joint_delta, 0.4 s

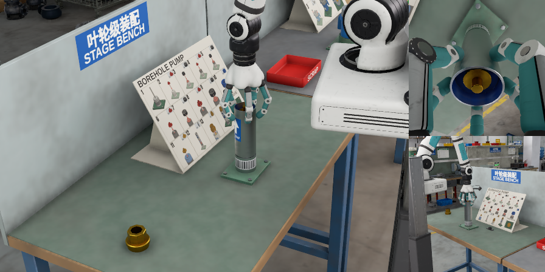R joints 17 25 138 1 17 -168, 387 -97 190, 0 0 -100, -87 49 0, 60, tips 0 -38 146, 36 -12 147, 22 31 147, -22 31 146, -37 -12 146. Torso joints 867. Base. Camera 14 1334 951, 28 -82 -49, -95 -30 -5

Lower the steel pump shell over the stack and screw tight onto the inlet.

R500499501499500505479t500519493i475509489m485479490r515478490l524508490 B500500500
